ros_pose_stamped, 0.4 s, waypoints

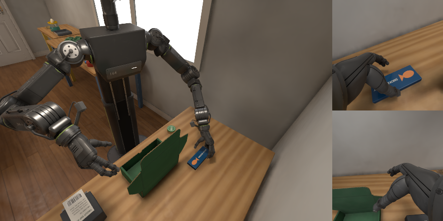R 553 -244 1152, 13 66 -74, 98 -20 0, 81, tips 13 -11 103, 20 89 104, 5 90 105, -8 34 56, -18 33 51. L 584 183 857, 8 -44 -89, -99 -17 0, 73, tips 13 3 104, 20 -81 105, 5 -86 105, -8 -34 55, -18 -33 50. Base. Camera 853 -274 1563, -60 46 -65, 59 81 3
right_pose: {position: {x: 0.5530, y: -0.2443, z: 1.1523}, orientation: {x: -0.723, y: -0.590, z: -0.278, w: 0.228}}
right_gripper: {position: 0.0806}
right_thumb: {thumb_x: 0.0126, thumb_y: -0.0106, thumb_z: 0.1032}
right_index: {index_x: 0.0198, index_y: 0.0889, index_z: 0.1043}
right_middle: {middle_x: 0.0053, middle_y: 0.0896, middle_z: 0.1053}
right_ring: {ring_x: -0.0085, ring_y: 0.0337, ring_z: 0.0556}
right_little: {little_x: -0.0183, little_y: 0.0330, little_z: 0.0505}
left_pose: {position: {x: 0.5836, y: 0.1831, z: 0.8565}, orientation: {x: 0.745, y: -0.626, z: 0.178, w: 0.149}}
left_gripper: {position: 0.0735}
left_thumb: {thumb_x: 0.0128, thumb_y: 0.0027, thumb_z: 0.1042}
left_index: {index_x: 0.0200, index_y: -0.0806, index_z: 0.1052}
left_middle: {middle_x: 0.0053, middle_y: -0.0861, middle_z: 0.1052}
left_ring: {ring_x: -0.0081, ring_y: -0.0341, ring_z: 0.0552}
left_little: {little_x: -0.0178, little_y: -0.0328, little_z: 0.0501}
base: {forward: 0.0000, left: 0.0000, turn_left: 0.000}

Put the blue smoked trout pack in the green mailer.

right_pose: {position: {x: 0.5528, y: -0.2440, z: 1.1525}, orientation: {x: -0.723, y: -0.590, z: -0.278, w: 0.228}}
right_thumb: {thumb_x: 0.0125, thumb_y: -0.0103, thumb_z: 0.1033}
right_index: {index_x: 0.0199, index_y: 0.0890, index_z: 0.1043}
right_middle: {middle_x: 0.0048, middle_y: 0.0896, middle_z: 0.1053}
right_ring: {ring_x: -0.0088, ring_y: 0.0337, ring_z: 0.0560}
right_little: {little_x: -0.0182, little_y: 0.0330, little_z: 0.0505}
left_pose: {position: {x: 0.5849, y: 0.1747, z: 0.8185}, orientation: {x: 0.743, y: -0.628, z: 0.178, w: 0.149}}
left_gripper: {position: 0.0589}
left_thumb: {thumb_x: 0.0128, thumb_y: -0.0048, thumb_z: 0.1042}
left_index: {index_x: 0.0200, index_y: -0.0736, index_z: 0.1051}
left_middle: {middle_x: 0.0052, middle_y: -0.0786, middle_z: 0.1052}
left_little: {little_x: -0.0174, little_y: -0.0329, little_z: 0.0497}
base: {forward: 0.0000, left: 0.0003, turn_left: 0.000}
